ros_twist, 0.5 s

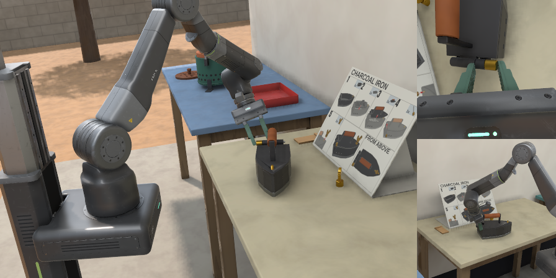R 489 319 889, 29 -40 -87, -95 -4 -31, 38. Camera 417 -1144 1469, -6 93 -36, 99 3 -10

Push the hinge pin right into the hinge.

twist: {linear: {x: 0.002, y: 0.001, z: 0.002}, angular: {x: -0.02, y: -0.15, z: 0.08}}
gripper: {position: 0.028}
